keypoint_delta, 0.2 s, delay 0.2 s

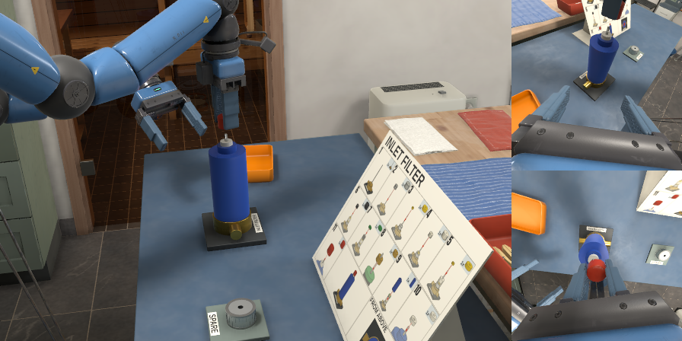R -78 446 1163, 0 100 0, 44 0 -90, 32. L -183 523 1279, 54 62 -58, -73 0 -68, 94. Base. Camera 695, -2 43 90, 100 5 0

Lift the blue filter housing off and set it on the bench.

R509500480516501495485500501 L500500500 B500500500
